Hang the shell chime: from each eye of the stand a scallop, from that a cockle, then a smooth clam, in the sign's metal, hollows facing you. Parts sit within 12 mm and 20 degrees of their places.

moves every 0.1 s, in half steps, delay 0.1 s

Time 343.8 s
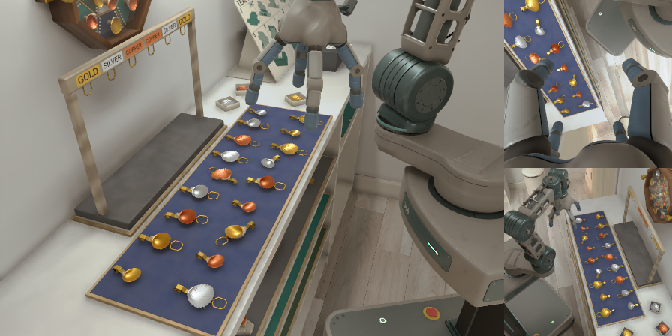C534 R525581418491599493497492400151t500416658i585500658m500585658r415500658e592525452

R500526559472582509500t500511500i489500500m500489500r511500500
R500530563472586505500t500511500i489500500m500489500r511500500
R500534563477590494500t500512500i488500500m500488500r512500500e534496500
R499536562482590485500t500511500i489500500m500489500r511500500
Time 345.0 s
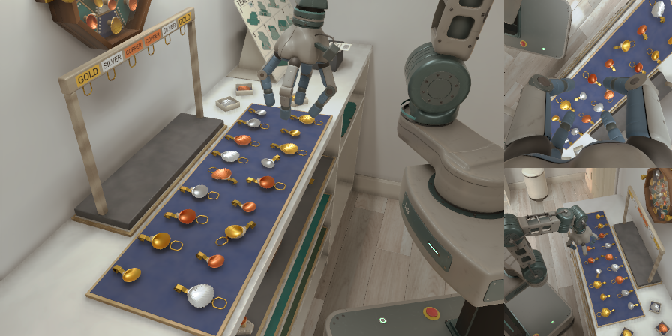C534 R523606458487599491415493552067t500459658i545500658m500545658r455500658e600524452

R497544556496592488500t500503500i494500500m500494500r506500500e468496510
R499546554498592490500t500505499i495500499m500495499r505500499
R499546554499592491500t500510497i485500496m500485496r515500496
R498548553499590491500t500499500i498500500m500498500r502500500
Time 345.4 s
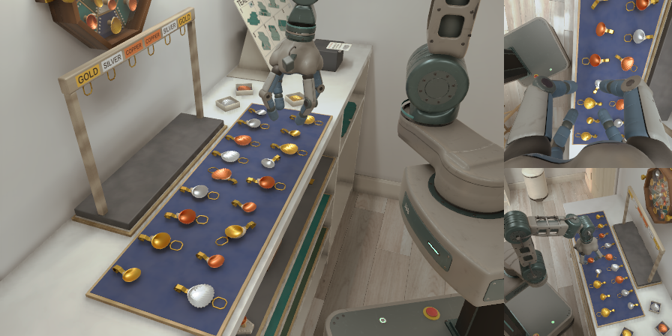C534 R523614469491599495459500591057t500463657i539500657m500539657r461500657e594523454

R498548553498590494500t500497501
R498550553499592496500
R498550550500592497500
R497552548500592497500i502500500m500502500r498500500
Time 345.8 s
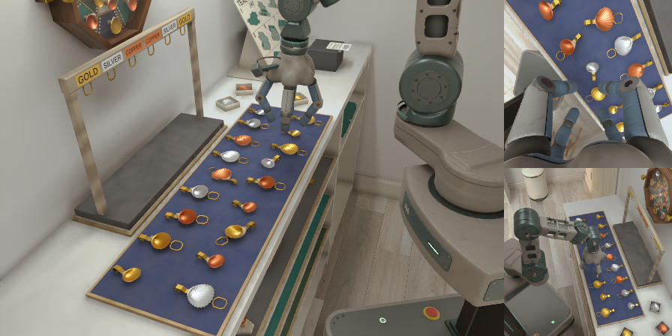C534 R522626482494600499534503594057t500462658i537500658m500537658r463500658e582524457

R498554546499592498500e455510526
R499556540500590500500e459512529
R500548532498574501500
R499538520498556501500
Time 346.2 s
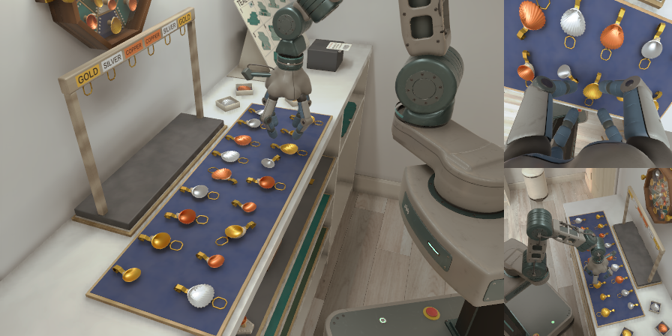C534 R522637490496600501580503560058t500462658i539500657m500539657r461500657e574526461

R500528510501534502500
R501522504501516502500
R501512502
Rt500501500
